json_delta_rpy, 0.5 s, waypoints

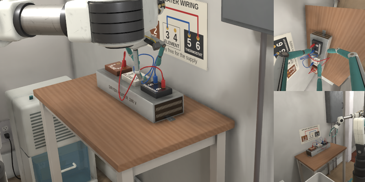R 534 -164 209, 44 36 -82, -86 42 -28, 63, tips 0 -38 200, 33 19 200, -32 19 199. Camera -251 -1286 719, 51 77 -40, 82 -57 -6

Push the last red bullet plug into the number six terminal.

{"arm": {"position": {"x": -30.6, "y": -2.6, "z": 9.3}, "rotation": {"roll": 0.0, "pitch": 0.4, "yaw": 0.1}, "thumb": {"thumb_x": 0.0, "thumb_y": 0.1, "thumb_z": 0.2}, "index": {"index_x": -0.3, "index_y": 0.1, "index_z": 0.1}, "middle": {"middle_x": -0.2, "middle_y": 0.1, "middle_z": 0.3}}}
